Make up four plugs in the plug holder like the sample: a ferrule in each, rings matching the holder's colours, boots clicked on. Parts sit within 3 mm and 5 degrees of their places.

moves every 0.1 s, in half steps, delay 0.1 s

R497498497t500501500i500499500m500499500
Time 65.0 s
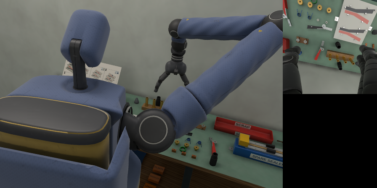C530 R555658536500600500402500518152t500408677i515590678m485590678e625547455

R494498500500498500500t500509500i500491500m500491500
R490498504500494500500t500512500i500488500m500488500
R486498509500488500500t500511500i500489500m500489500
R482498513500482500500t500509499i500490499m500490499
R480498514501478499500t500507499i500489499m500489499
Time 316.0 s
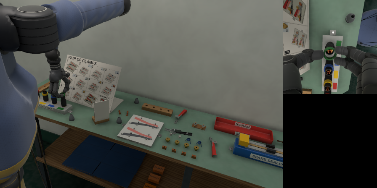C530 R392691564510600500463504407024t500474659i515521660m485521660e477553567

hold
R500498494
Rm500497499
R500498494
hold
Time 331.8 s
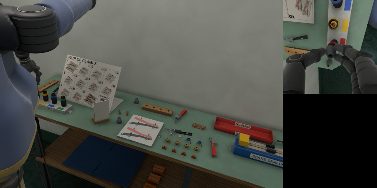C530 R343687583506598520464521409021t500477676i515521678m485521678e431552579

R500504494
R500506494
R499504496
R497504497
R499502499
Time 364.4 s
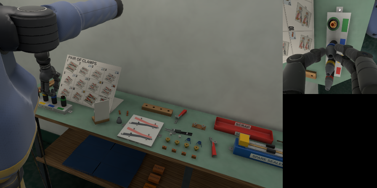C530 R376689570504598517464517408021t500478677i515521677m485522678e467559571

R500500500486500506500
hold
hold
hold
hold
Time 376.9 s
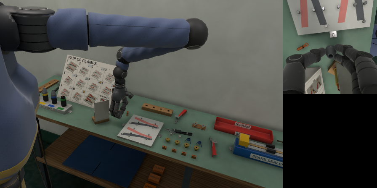C530 R482700538500600500448500415021t500477676i515521678m485522678e556562478

R482382496
R475380497
R465392496500498497500
R455414495
R446442495
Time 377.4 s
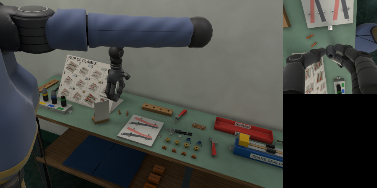C530 R476671537500600502449502414021t500477676i515521678m485522678e558559472

R436464493501498499500
R419490494503496497500
R402506496503494497500
R394516508504494499500e451490623
R394518516506494497500e436488628
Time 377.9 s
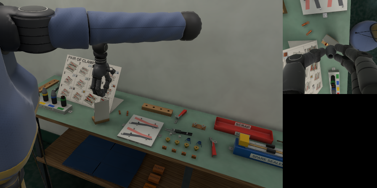C530 R456666537502600504451505413021t500477676i515521678m485522678e551558491

R396516523506494497500e430496631
R397518528506492497500e423506624
R400518533507492499500e417506612
R400516539507492499500
R401518543507494499500
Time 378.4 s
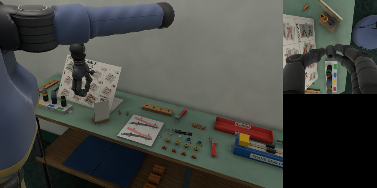C530 R429672545505599510457511410021t500477676i515521678m485522678e529557529

R393518549508494497500
R390520552508494497500e390510594
R394522547507494499500
R407522543506494500500
R431522533e411446553
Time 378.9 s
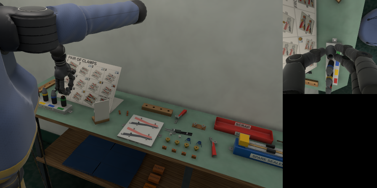C530 R400678559507599516463517409021t500477676i515521678m485522678e498560556

R455526520503498500500e431446539
R475524512e469492517
R492532500e499524501
R501518499
R501502499501500501500
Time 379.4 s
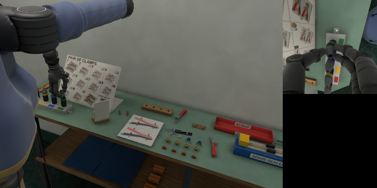C530 R392687563507598517464519409021t500477676i515521678m485522678e482556565

hold
hold
hold
hold
R499504499
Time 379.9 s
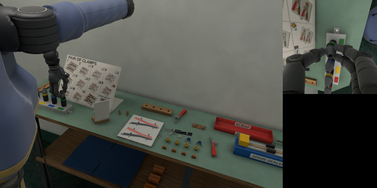C530 R392687563506598518464519409021t500477676i515521678m485522678e482556565

R497510500
R497508500
R499504499
R499500499
R500498500
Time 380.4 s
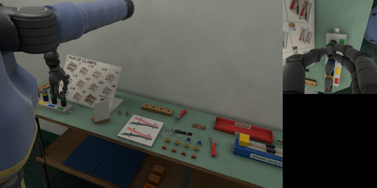C530 R392689564506598518464519409021t500477676i515521678m485522678e482558565

R500500500
R500502500496500501500
R500504500487500504500
R500502503480500509500
R499500501484500507500
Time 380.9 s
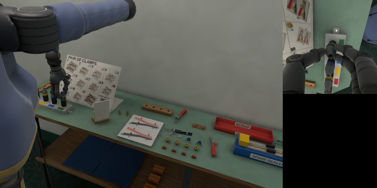C530 R392690564504599511464512408021t500477676i515521678m485522678e484558564

hold
hold
hold
hold
hold
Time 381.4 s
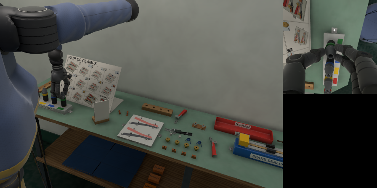C530 R392690564502600507463507407021t500477676i515521678m485522678e488559562

R501502499496500501500
R501506501490500504500t500518493i500487495m500486495
R500510500492500503500t500530486i500477491m500476490
R499512499t500535481i500472488m500471487
R499516499t500535481
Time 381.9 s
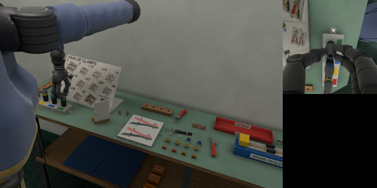C530 R392692565500600502463502407019t500479676i515521677m485521677e490560561

R499520496i500472488
R499526496
R500530497
R500530497
R500530497
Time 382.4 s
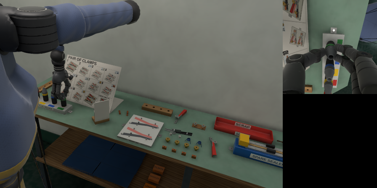C530 R392693565500600502463501407018t500479675i515521677m485519676e490562561

hold
R501522496e497510500
R503506494e499500499
R500494494e506498497
R500484494e510494496
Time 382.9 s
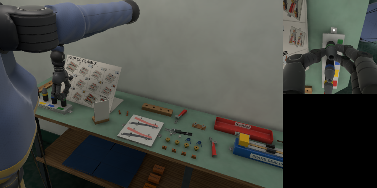C530 R392694565500600501463501407018t500480675i515522677m485519676e489561561

R499474496e511484497
R499474496
R499482496
hold
R499494499
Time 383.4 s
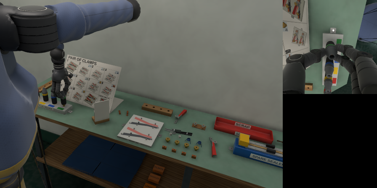C530 R392690564500600502463502407018t500480675i515522678m485519676e490559561

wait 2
R499496499
R499498499
R499504499
R499510499
R499508499
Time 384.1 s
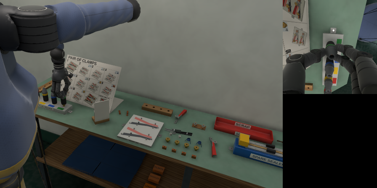C530 R392690565500600502463501407018t500480675i515522678m485519676e490559561

R497502497
hold
hold
R500498497t500528486i500474489m500477491
Rt500512496i500489497m500490497
R499498499t500499500i500501500m500501500
